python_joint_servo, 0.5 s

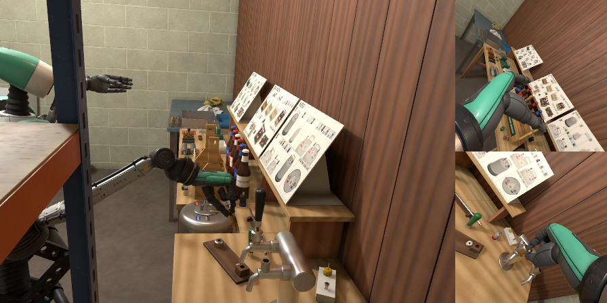R joints 125 121 -94 113 65 -57 5, 389 -637 1067, 26 -34 -90, 91 -22 35, 0, tips 15 39 124, 17 56 125, 7 45 63, -10 43 57, -22 42 51. L joints 62 49 -17 144 32 -87 134, 474 147 1277, 72 -69 -8, -69 -72 2, 96, tips 15 12 123, 21 -106 124, 4 -106 125, -13 -107 122, -28 -104 102. Torso joints 225. Base. Camera -160 -1253 1494, 62 72 -31, 77 -64 6
right.servo_j([2.188, 2.104, -1.639, 1.967, 1.126, -0.998, 0.080])
right.gripper.move(0.000)
right.move_thumb(0.015, 0.039, 0.124)
right.move_index(0.017, 0.056, 0.125)
right.move_middle(0.007, 0.045, 0.063)
right.move_ring(-0.010, 0.043, 0.057)
right.move_little(-0.022, 0.042, 0.051)
left.servo_j([1.076, 0.863, -0.303, 2.510, 0.552, -1.511, 2.346])
left.gripper.move(0.096)
left.move_thumb(0.015, 0.012, 0.123)
left.move_index(0.021, -0.106, 0.124)
left.move_middle(0.004, -0.106, 0.125)
left.move_ring(-0.013, -0.107, 0.122)
left.move_little(-0.028, -0.104, 0.102)
torso.move(0.225)
base.move(0.000, 0.000, 0.000)

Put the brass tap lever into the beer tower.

right.servo_j([2.190, 1.769, -1.490, 1.290, 1.305, -1.269, -0.134])
right.move_thumb(0.017, 0.049, 0.120)
right.move_index(0.018, 0.045, 0.121)
right.move_middle(0.006, 0.045, 0.064)
right.move_ring(-0.010, 0.043, 0.056)
left.servo_j([1.083, 0.862, -0.300, 2.509, 0.558, -1.515, 2.345])
torso.move(0.224)
